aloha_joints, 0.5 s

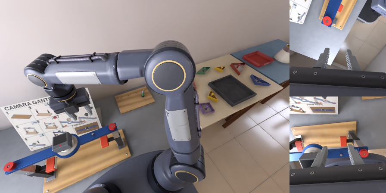R joints -46 37 8 78 -17 82 58, 368 105 337, 0 0 -100, 0 -100 0, 50. L joints -2 -19 -25 100 -26 89 -92, 241 439 372, 0 0 -100, -93 -36 0, 41. Torso joints 501. Base. Camera 41 -29 759, 57 -25 -78, -41 -91 0
[-0.040, -0.324, -0.434, 1.749, -0.454, 1.548, -1.603, 0.37, -0.797, 0.645, 0.138, 1.369, -0.291, 1.425, 1.005, 0.45, 0.501, 0.000, 0.000, 0.000]

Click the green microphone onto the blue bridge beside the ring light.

[-0.040, -0.324, -0.435, 1.749, -0.454, 1.547, -1.604, 0.37, -0.550, 0.565, 0.072, 1.490, -0.333, 1.313, 0.737, 0.45, 0.501, 0.000, 0.000, 0.000]
